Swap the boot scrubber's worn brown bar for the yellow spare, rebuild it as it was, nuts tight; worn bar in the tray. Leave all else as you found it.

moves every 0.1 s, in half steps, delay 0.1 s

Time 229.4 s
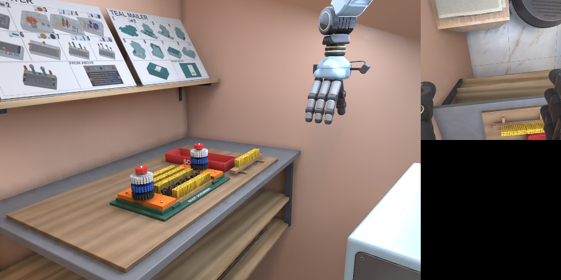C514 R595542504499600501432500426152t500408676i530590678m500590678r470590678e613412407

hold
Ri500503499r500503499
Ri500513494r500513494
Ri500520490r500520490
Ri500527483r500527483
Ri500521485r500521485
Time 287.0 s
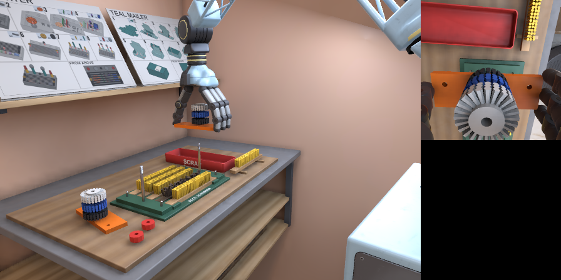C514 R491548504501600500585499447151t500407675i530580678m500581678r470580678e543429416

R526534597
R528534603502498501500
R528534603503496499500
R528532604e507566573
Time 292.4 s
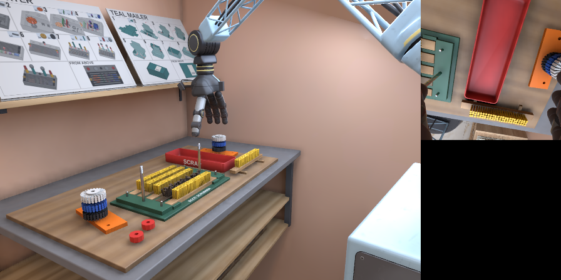C514 R494554520501600502519498598152t500399671i530599673m500599673r470599673e557437435

R477500424496396500500e534476489
R479500425496396500500e535480491
R476500426496396500500e530480492
R475500423496398500500e526484492
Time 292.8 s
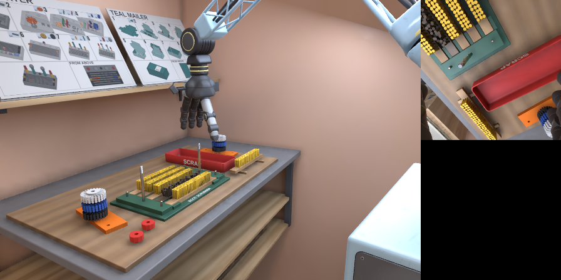C514 R490554506500600501452499588152t500399671i530599673m500599673r470599673e562433433

R477500424497398501500e525486494
R479498425498396499500e526488496
R477498424498396499500
R476500426496398500500
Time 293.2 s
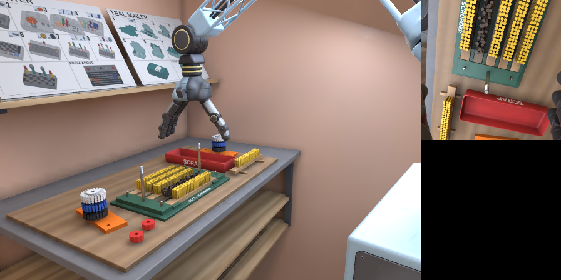C514 R485554489500600501404500528152t500399671i530599673m500599673r470599673e567429431

R476500426496398500500
R477500424498396499500
R476500426498400499500e516504507
R478500431497406501500e516508514
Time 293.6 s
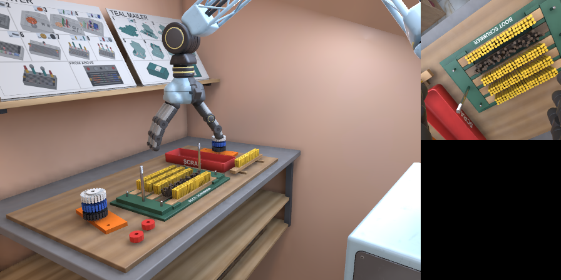C514 R480554473500600501412501453152t500399671i530599673m500599673r470599673e571428431

R484504447497426501500e511508514
R488510464497452501500
R494510480498474499500
R498504495
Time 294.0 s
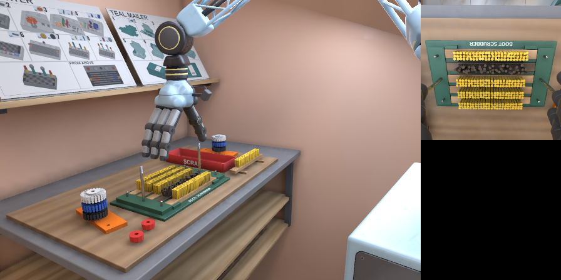C514 R476556462500600500445500416152t500399671i530599673m500599673r470599673e573430434

hold
hold
R500506500
R502528501
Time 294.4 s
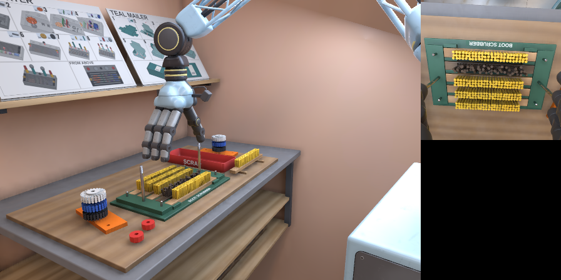C514 R476556462500600500446500416152t500399671i530599673m500599673r470599673e573430434

R501552503
R501566503
R502566501
R503556499
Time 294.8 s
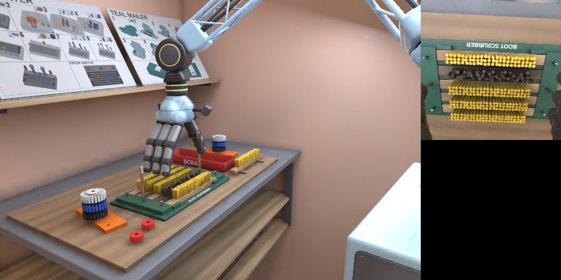C514 R477569463501600499445500416152t500399671i530599673m500599673r470599673e569435439

R502550501501500503500
R500544500
R500540500e491520516
R500524500e495514511
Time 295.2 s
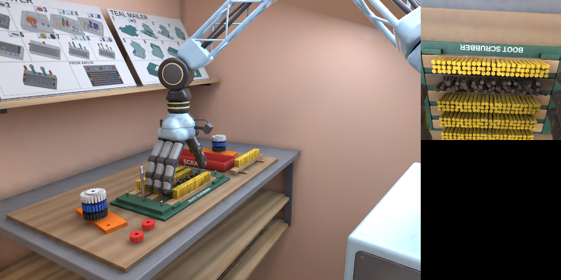C514 R477578463500600500445499416152t500399671i530599673m500599673r470599673e567438441

hold
hold
hold
Rt500502501i500498501m500498501r500498501
R500500500500502500500t500506503i500495503m500494503r500495503
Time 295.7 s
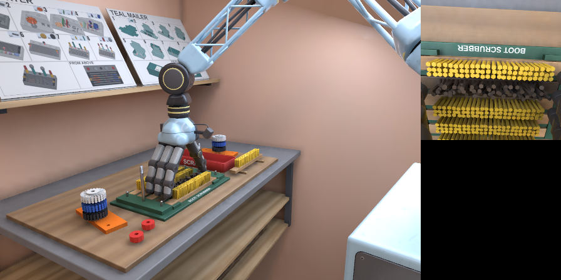C514 R477580463500600500445500416152t500399671i530599673m500599673r470599673e566440442

R500500500500500500500t500509505i500491505m500491505r500492505
Rt500511504i500489504m500489504r500490504
Ri500495502m500496502r500495502
Rt500500499i500497501m500498501r500496501
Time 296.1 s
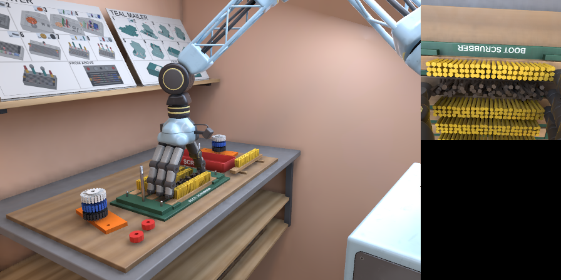C514 R477580463500600500445500416152t500408675i530589678m500590677r470590678e566440442

Rt500495499m500496502r500498501
Rt500501501i500495502m500492503r500495502
Rt500509504i500492503m500490503r500492503
Rt500512505i500492503r500492503
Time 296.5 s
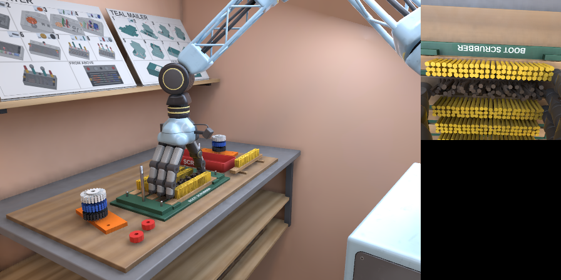C514 R477580463500600500445499416152t500405674i530587679m500588679r470588678e566440442

Rt500515506i500488502m500488502r500488502
Rm500487502
Rt500515506i500491501r500491501
hold
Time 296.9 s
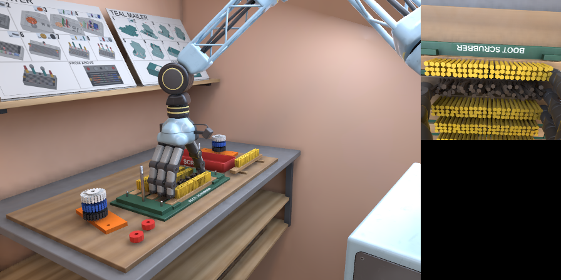C514 R476580462500600500445500416152t500406675i530584679m500586678r470585678e566440442

Ri500500501m500489503r500502500
Ri500508497r500509496
Ri500509496m500488503r500509496
Rt500513505i500509496m500486504r500509496
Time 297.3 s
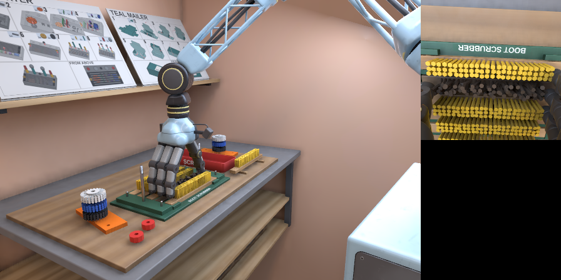C514 R477580463500600501445501416152t500408676i530589677m500588677r470590676e566440442

Rm500484504r500505498
Ri500502500r500502500
Ri500501500r500501500
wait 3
R500484500
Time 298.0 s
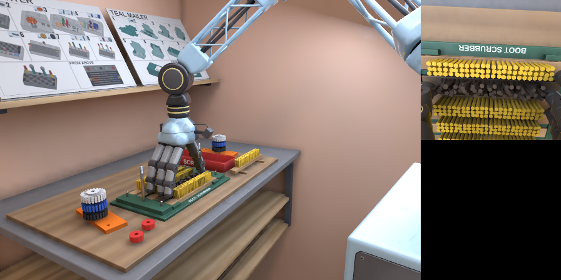C514 R477580463500600501445500416152t500408676i530596674m500588677r470597674e566440442

R500464500
R500450500
R500444500
R499428502
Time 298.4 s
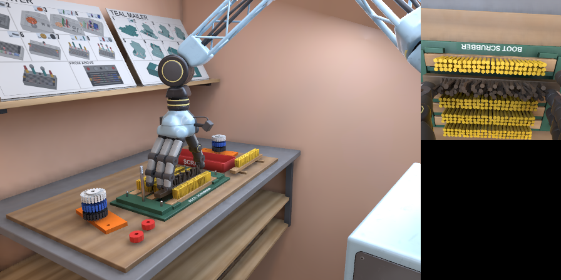C514 R477572463500600500445500416152t500409676i530596674m500589676r470597674e569435439

R498412504500502500500
R503410517501512498500e525472474
R506422536498526499500e519480482
R510448566498544499500e507494494
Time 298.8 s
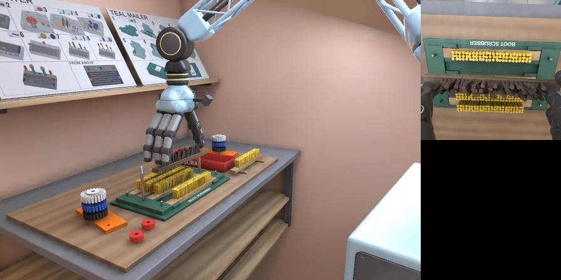C514 R477554465500600500440500420152t500409676i530596674m500589676r470597674e574429433

R513472589500560500500e495506506
R516492601501568498500e488518517
R516498606501570498500
R516500606500572500500
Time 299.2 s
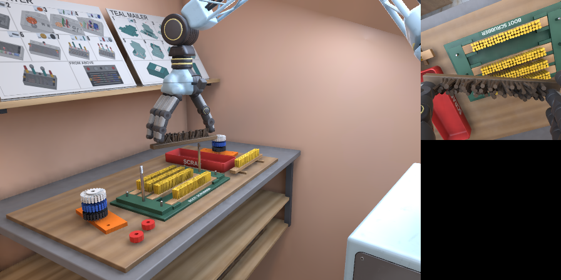C514 R480549484500600499411500454152t500409676i530596674m500589676r470597674e572432436

R516500606502572501500
R516500606503570499500
R517502604503570499500
R514504605503570499500
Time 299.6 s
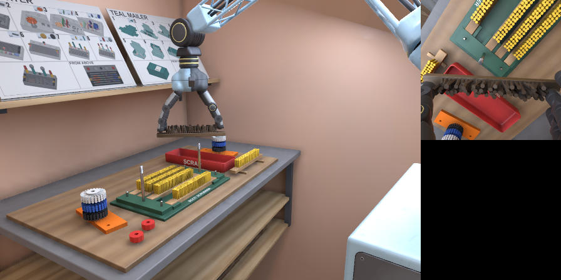C514 R483548507500600499400500506152t500409676i530596674m500589676r470597674e567439442

R516512601503568499500
R512534585503556499500e479550537
R510556561502542501500
R506562536502524501500
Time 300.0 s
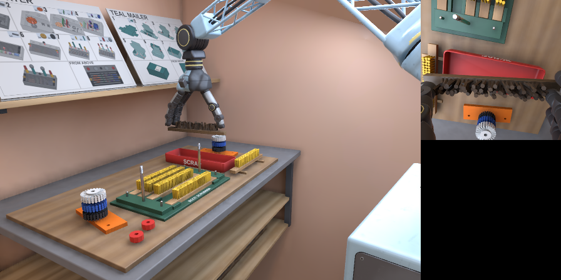C514 R486552525500600499411501547152t500409676i530596674m500589676r470597674e563447447

R501556513
R499534502
hold
R503500499502500501500
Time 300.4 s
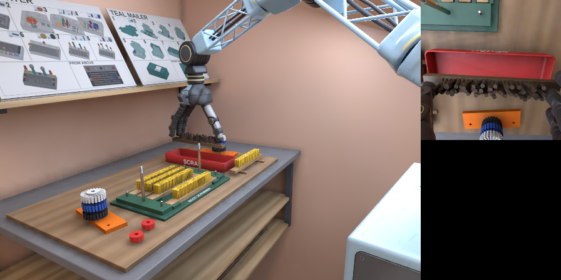C514 R486563530500600499417500556152t500409676i530596674m500589676r470597674e561454452

hold
hold
R500526500
R500554500501498498500
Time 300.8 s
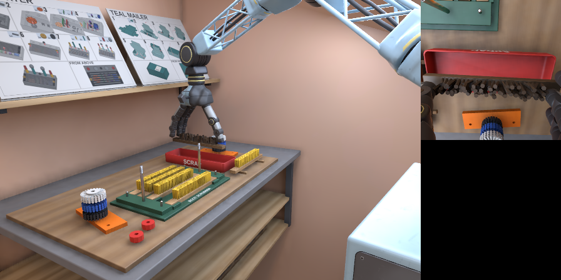C514 R487564530500600500417500556152t500409676i530596674m500589676r470597674e561454452

R499564502
R500556500500498500500
R501546498
R500540500
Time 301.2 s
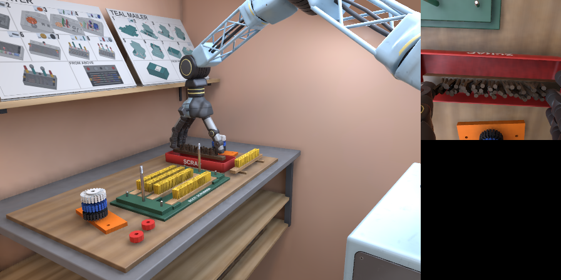C514 R487575530501600500417500555152t500409676i530596674m500589676r470597674e559458454

R498522499
R500508500
hold
hold
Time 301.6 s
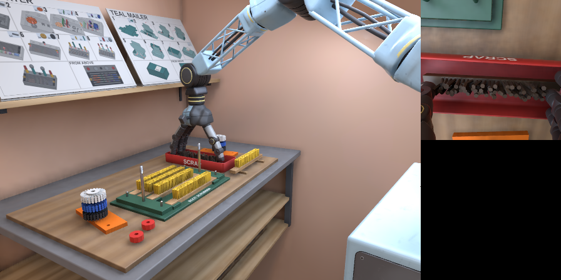C514 R486580530500600500416500555152t500409676i530596674m500589676r470597674e558460455

Rt500509504i500501500m500488504r500501500
Rt500503501m500496501
Rt500500499m500501500
Rt500499499i500500499r500500499
Ri500501499m500500501r500501499
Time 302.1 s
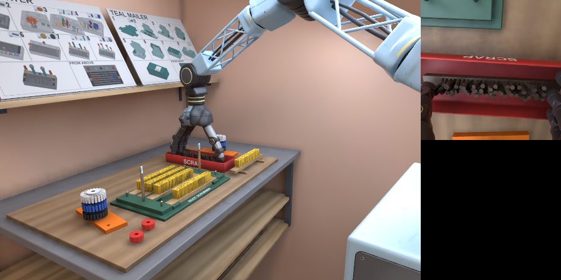C514 R487581530501600500416501555152t500408676i530597674m500591676r470598673e558461455

Rt500499500m500500501
Rt500497498i500504497m500502500r500504497
R500494500t500496498m500503500
R500470500i500502499r500502499
R503440499500498500500t500495498i500501500m500502500r500501500e516476489
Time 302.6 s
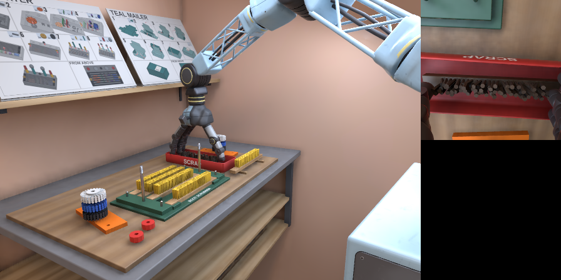C514 R487580530500600500416500555152t500405674i530600671m500594676r470601671e559459455

R515418496500484500500t500495498m500504498r500501500
R534414493498466499500i500499501m500505497r500500501
R554438487498442499500m500503497r500499501
R569468483497424501500t500499499i500498502m500501499
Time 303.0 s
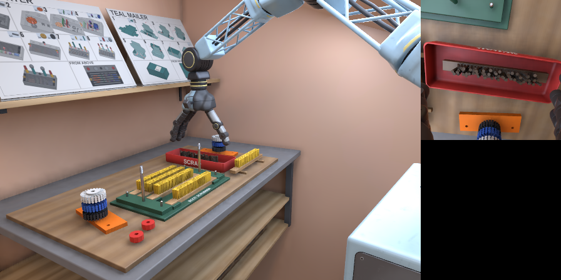C514 R490565530500600500410500544152t500400672i530601671m500598674r470602671e564453452

R578490482497416501500r500498501
R581502481497414501500r500498502e585480501
R582510480498414499500e586486504
R583512482498414499500
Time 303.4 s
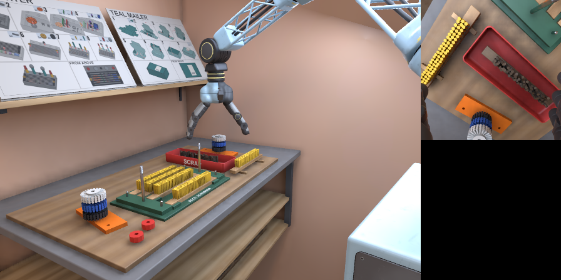C514 R506561526500600500401500485152t500399671i530599673m500599673r470600672e581446451

R581510481498412499500
R574510483497418501500
R565508483497430501500
R544508489500452500500
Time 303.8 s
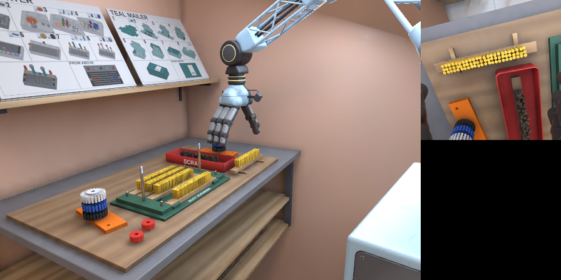C514 R523564522500600500430500429152t500399671i530599673m500599673r470600673e598443451

R518502495500478500500
R503500499
hold
hold
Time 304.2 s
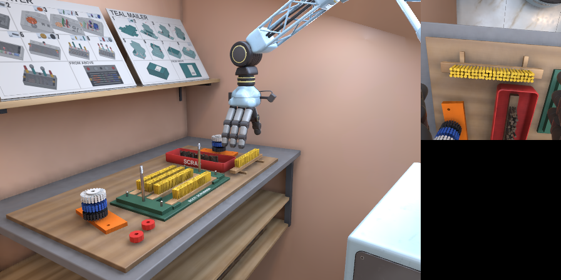C514 R529565521500600500448500415152t500399671i530599673m500599673r470599673e604443450

hold
R500522496500502500500
R501546492500504500500e498518514
R499554493500504500500e496524518
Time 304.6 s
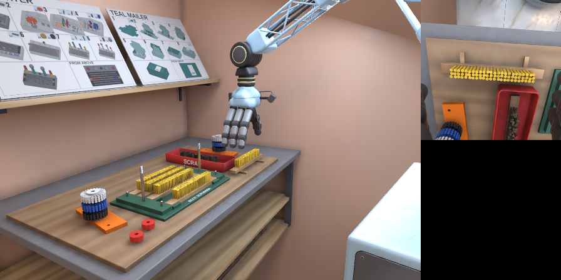C514 R529568520500600500446500416152t500399671i530599673m500599673r470599673e604445451

R500550496e494522517
R499544497e495520515
R500538500
R500522500
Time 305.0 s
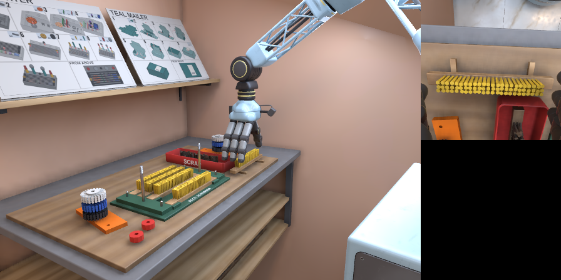C514 R529578520500600500445500416152t500399671i530599673m500599673r470599673e603449455

hold
hold
Rr500498501
Rt500502501i500497502m500499501r500494503
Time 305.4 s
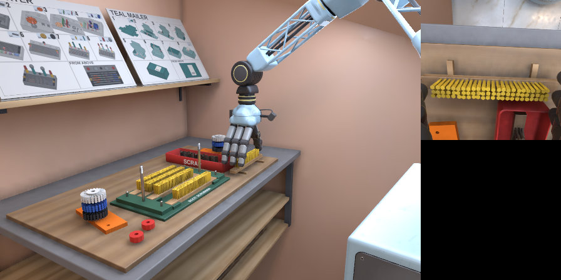C514 R529580520499600499445499416152t500399671i530599673m500599673r470600673e604450455

Rt500505503i500493504m500495503r500491505
Rt500508505i500490504m500492505r500488505
Rt500511504i500493503m500489504r500487505
R500504500t500508503i500496501m500494502r500492504
Rt500497499i500496501m500496501r500492504
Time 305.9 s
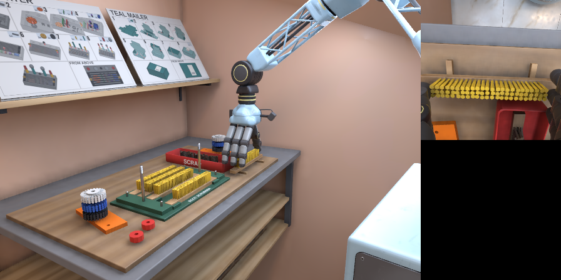C514 R529579520499600499446498416152t500406675i530590677m500591677r470597674e604450455

R502504501502502496500t500492497m500499501r500489504
Rt500499500i500497501m500495502r500497501
Rt500511504i500493502m500490502r500491504
Rt500517506i500490502m500488502r500488505
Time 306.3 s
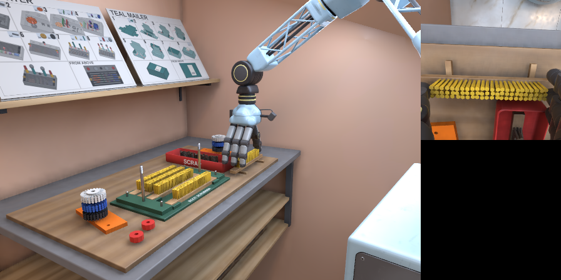C514 R529580519498600498445498416152t500403674i530587678m500589678r470597674e604450455

R499502502m500489502r500486506
Rt500513506i500494501m500484504r500484507
Ri500496501m500481505
Ri500497500m500480505
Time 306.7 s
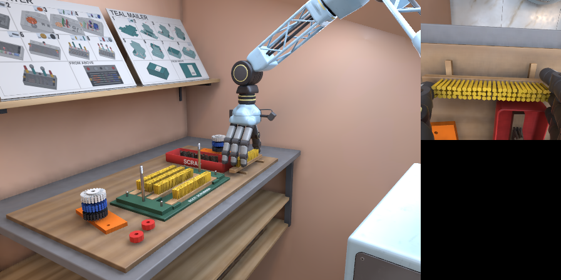C514 R529579519498600498445498416152t500409676i530576681m500589676r470595676e604450455

Rt500512504r500488505
Ri500507498r500508496
Ri500510497r500509495
Ri500510497r500509495
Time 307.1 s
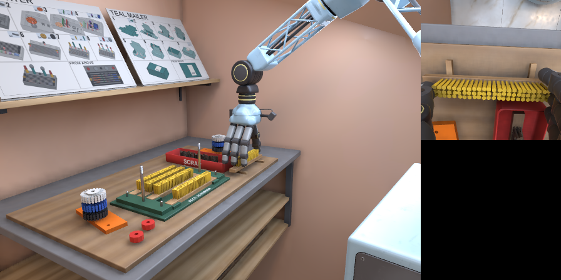C514 R529579520499600499445498416152t500409676i530580679m500589676r470599674e604450455

Ri500510497m500480505r500509495
Ri500508497r500509495
Ri500507498r500507496
Ri500505498r500503498
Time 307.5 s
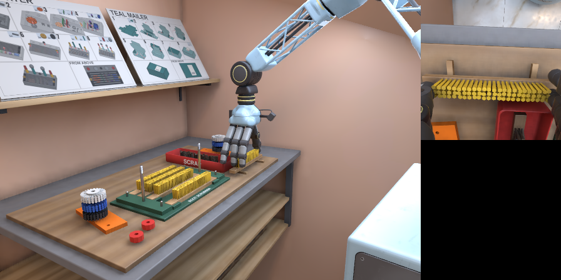C514 R529580520500600500445500417152t500409676i530590676m500589676r470610668e603449455

Ri500504499r500498501
hold
hold
R500472500
R497440497
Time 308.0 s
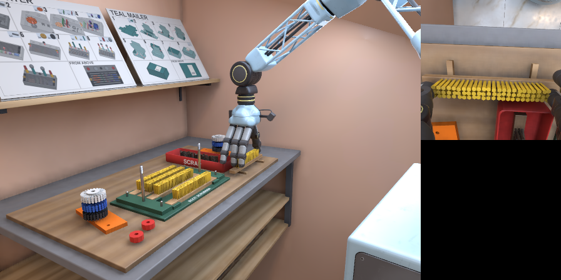C514 R529580520500600500445500417152t500409676i530594675m500589676r470608669e602449455

R484414482498500499500
R468410468
R448426450495500496500
R435444434494500493500e463474479
